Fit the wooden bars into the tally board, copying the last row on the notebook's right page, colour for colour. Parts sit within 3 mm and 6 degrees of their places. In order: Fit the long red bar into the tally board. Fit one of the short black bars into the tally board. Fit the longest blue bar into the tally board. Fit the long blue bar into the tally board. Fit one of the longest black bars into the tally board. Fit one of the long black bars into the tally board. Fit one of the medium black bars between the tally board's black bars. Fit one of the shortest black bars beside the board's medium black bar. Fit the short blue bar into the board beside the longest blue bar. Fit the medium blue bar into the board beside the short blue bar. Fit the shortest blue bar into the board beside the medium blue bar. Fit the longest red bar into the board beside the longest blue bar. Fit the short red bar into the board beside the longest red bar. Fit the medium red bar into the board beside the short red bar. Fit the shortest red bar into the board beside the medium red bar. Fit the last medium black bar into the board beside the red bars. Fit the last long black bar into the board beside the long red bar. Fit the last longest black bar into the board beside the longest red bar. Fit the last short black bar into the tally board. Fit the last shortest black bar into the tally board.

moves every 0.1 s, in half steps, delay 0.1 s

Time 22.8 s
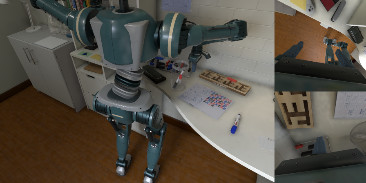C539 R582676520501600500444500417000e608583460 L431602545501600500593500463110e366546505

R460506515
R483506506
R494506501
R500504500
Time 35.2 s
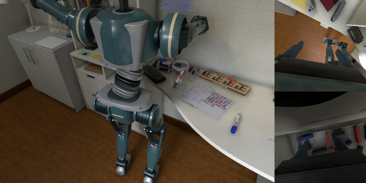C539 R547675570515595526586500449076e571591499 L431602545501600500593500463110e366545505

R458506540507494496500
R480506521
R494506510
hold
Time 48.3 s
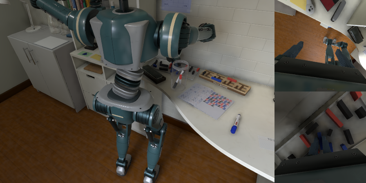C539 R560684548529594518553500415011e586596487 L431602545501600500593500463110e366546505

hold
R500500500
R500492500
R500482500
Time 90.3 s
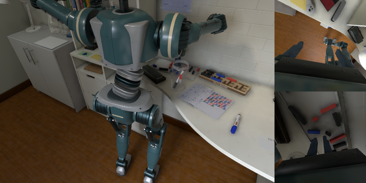C539 R556674540500600500569500572019e592583485 L431602545501600500593500463110e366546505

R399506543500498500500
R398508546500498500500
R401512543
R403510543
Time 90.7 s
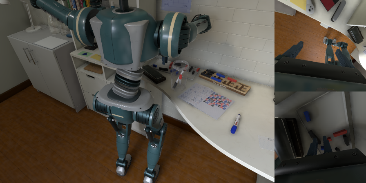C539 R534676549500600499568500573019e576588497 L431602545501600500593500463110e366545505

R420508535e427516533
R446508523500498500500e446508523
R473506514
R489506507
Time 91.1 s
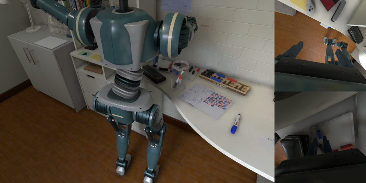C539 R521678555500600499567500574019e564591502 L431602545501600500593500463110e366546505

R498504502
hold
hold
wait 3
R502510498
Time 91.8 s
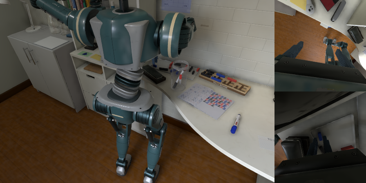C539 R521678555500600499567500574019e563591502 L431602545501600500593500463110e366546505

R502520498
R500526498
R498526500
R500520500502502500500
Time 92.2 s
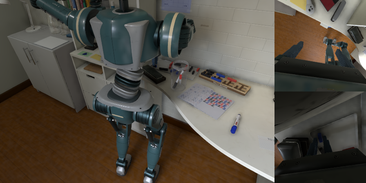C539 R521683555500600499567500574019e562595502 L431602545501600500593500463110e366546505

R500512500502502500481
R502506500
R500502500
hold
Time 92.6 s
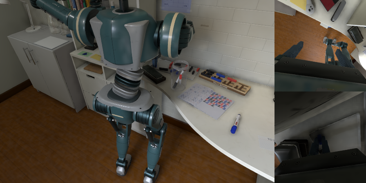C539 R521685555500600500568500573011e562596502 L431602545501600500593500463110e366546505

R500500500
R500492500
R500482500
R500470502
R502464500
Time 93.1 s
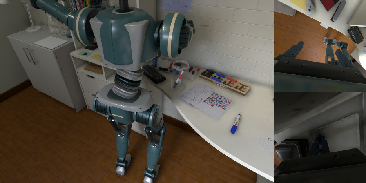C539 R521682555500600500568500573010e563593502 L431602545501600500593500463110e366546505

R515470493498506500500
R536478486498516500500
R562480476500528502500e559472480
R585478466500538502500
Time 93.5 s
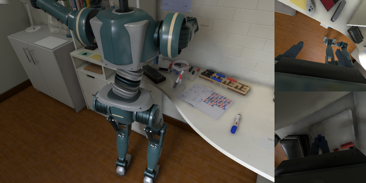C539 R526676553500600500574500568010e572588499 L431602545501600500593500463110e366546505

R595480460500542500500
R597486457500544500500
R597494457498544500500e570482447
R597498457498544500500e562484447
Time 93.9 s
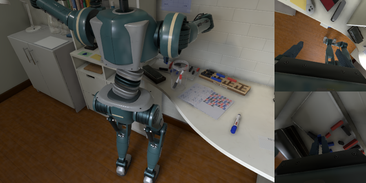C539 R547672544500600501591500541010e589584488 L431602545501600500593499463110e366546505

R597500457500544498500e558488442
R597500455500544498500e556490438
R596502454500546500500e551492435
R596500454500546500500e545492436
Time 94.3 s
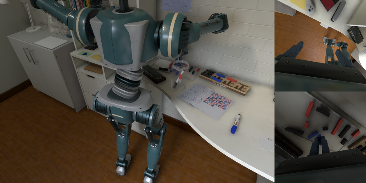C539 R568672535500600500600500509010e601581475 L431602545501600500593499463110e366546505

R596500454500544500500e539492438
R595502450498544500500
R593502450498544500500
R593504448500544500500
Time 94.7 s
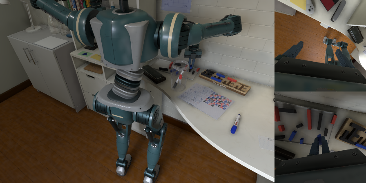C539 R588672524500600500597500475010e609580460 L431602545501600500593499463110e366546505

R592506446500544498500e522496435
R590506447500544498500e518496443
R588508447500544500500e513496450
R583508450500540500500e511504448
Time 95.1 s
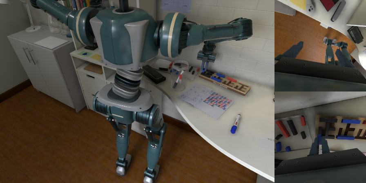C539 R608674512500600500583500444010e613580447 L431602545501600500593499463110e366546505

R561504463500530498500e507504466
R537506475500518498500e503502479
R516504490500508500500e501500496
R505506497e500502500
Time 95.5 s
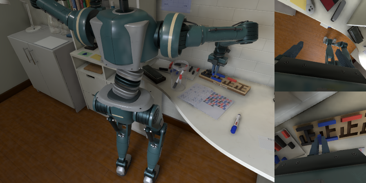C539 R619675505500600500571500429010e613580442 L431602545501600500593500463110e366546505

Re499498504
hold
hold
hold
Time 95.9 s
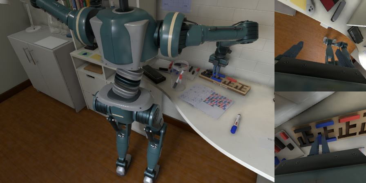C539 R620676505500600500570500429010e613580442 L431602545501600500593500463110e366545505

hold
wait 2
R500504500
R500506502
R500508502
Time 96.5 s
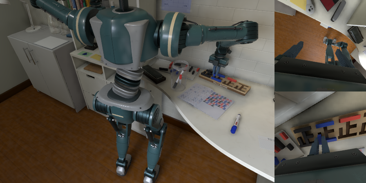C539 R620676505500600500571500429010e613580443 L431602545501600500593500463110e366545505

R500510500
R500514500
R500516500
R500514500
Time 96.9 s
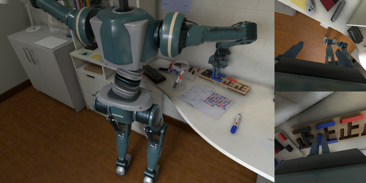C539 R620679505500600500570500429010e613582444 L431602545501600500593500463110e366545505

R500512500
R500510500
R500508500
R500506500
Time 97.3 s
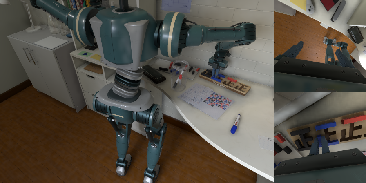C539 R620681505500600500571500429010e613583445 L431602545501600500593500463110e366545505

R500502500
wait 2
R500502500500500500510
R500502500500500500504
R500498500
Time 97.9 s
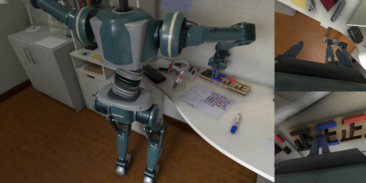C539 R619682505500600500571500429017e613583445 L431602545501600500593500463110e366545505

R500490500
R500480500
R500474500
R493476504500502500500
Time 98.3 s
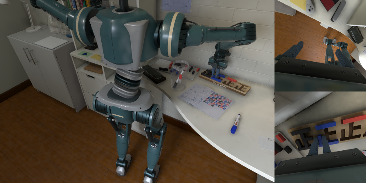C539 R620679505500600500571500429014e613581443 L431602545501600500593500463110e366545505

R478482511
R454488523500506500505
R428486535500508500500
R413488540500510500500e491494543
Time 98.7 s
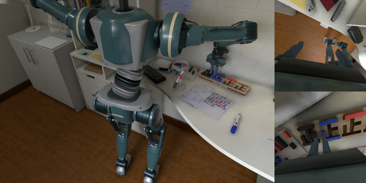C539 R613675509500600500568500427014e613580446 L431602545501600500593500463110e366545505

R409494543500510500500e487496552
R409502543500510500500e483500559
R409502543500510502500
R409502543500510502500
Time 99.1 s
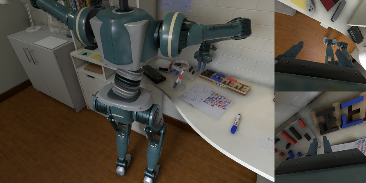C539 R593674518500600500563500422019e609580458 L431602545501600500593500463110e366545505

R407502542500510500500
R407504542500510500500e467506563
R409506543502510500500e462506566
R411510543502510500500e457510565
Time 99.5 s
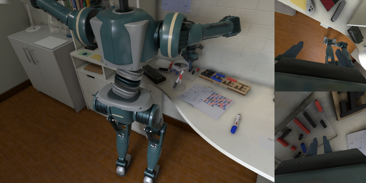C539 R573675527500600500556500417019e602582472 L431602545501600500593500463110e366545505

R413512540500508502500
R428510535500508502500
R452510523
R474508512500502500500
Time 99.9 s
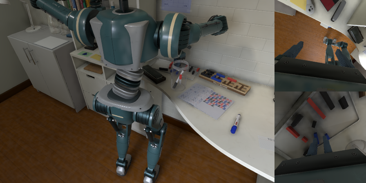C539 R557677535500600500551500414019e594586482 L431602545501600500593500463110e366546505

R491506504
R498504500
R502504500
hold
